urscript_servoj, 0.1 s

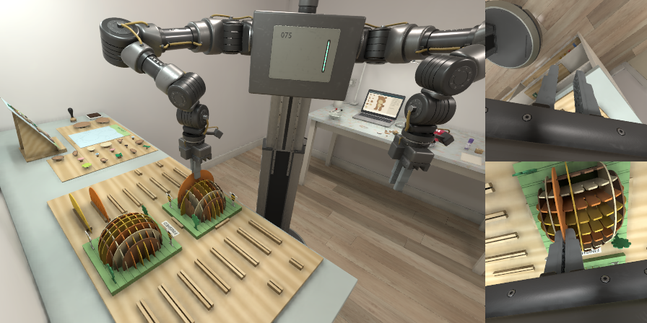R joints 90 48 -119 125 -65 -17 20, 383 -314 149, 0 0 -100, 59 80 0, 1. L joints 103 39 -116 119 -70 1 78, 455 272 243, 0 0 -100, 100 0 0, 22. Torso joints 915. Base. Camera 1065 -97 613, -86 -8 -50, -12 99 5
servoj([1.5661, 0.8345, -2.0825, 2.1845, -1.1385, -0.2883, 0.3527]) # right
rq_move(252) # right
servoj([1.8056, 0.6850, -2.0268, 2.0776, -1.2167, 0.0139, 1.3560]) # left
rq_move(205) # left
set_torso([0.915])
set_base([0.000, 0.000, 0.0000])

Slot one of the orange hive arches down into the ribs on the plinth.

servoj([1.5657, 0.8346, -2.0824, 2.1827, -1.1380, -0.2875, 0.3509]) # right
rq_move(229) # right
servoj([1.8056, 0.6846, -2.0269, 2.0764, -1.2166, 0.0145, 1.3552]) # left
set_base([0.000, 0.000, 0.0005])
